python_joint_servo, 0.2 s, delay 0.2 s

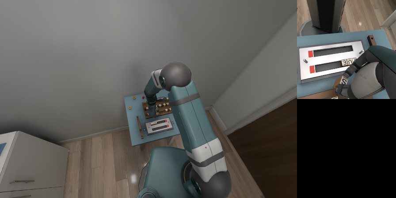R joints -37 52 101 41 -121, 424 229 93, 39 -35 -85, -85 22 -48, 3, tips 16 35 124, 16 62 125, 6 45 63. Torso joints 760. Base. Head 14 56. Camera 9 191 899, 54 14 -83, 25 -97 0
arm.servo_j([-0.646, 0.910, 1.769, 0.718, -2.112])
arm.gripper.move(0.003)
arm.move_thumb(0.016, 0.035, 0.124)
arm.move_index(0.016, 0.062, 0.125)
arm.move_middle(0.006, 0.045, 0.063)
torso.move(0.760)
base.move(0.000, 0.000, 0.000)
head.move(0.251, 0.979)

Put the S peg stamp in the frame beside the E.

arm.servo_j([-0.645, 0.923, 1.798, 0.901, -2.762])
arm.gripper.move(0.000)
arm.move_thumb(0.017, 0.051, 0.119)
arm.move_index(0.018, 0.046, 0.120)
arm.move_middle(0.006, 0.044, 0.063)
